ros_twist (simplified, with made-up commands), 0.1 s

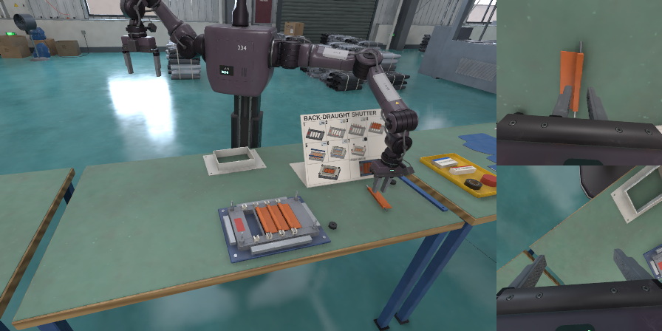R 344 -292 1213, 0 0 -100, 0 100 0, 110. L 328 653 850, 0 -1 -100, 35 -94 1, 25. Base. Camera 1224 345 1449, -82 -20 -54, -26 97 3

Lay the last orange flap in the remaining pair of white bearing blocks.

right_twist: {linear: {x: 0.000, y: 0.000, z: 0.000}, angular: {x: 0.00, y: 0.00, z: 0.00}}
right_gripper: {position: 0.110}
left_twist: {linear: {x: -0.003, y: 0.006, z: -0.022}, angular: {x: 0.00, y: 0.00, z: 0.00}}
left_gripper: {position: 0.025}
cmd_vel: {linear: {x: 0.000, y: 0.000}, angular: {z: 0.00}}
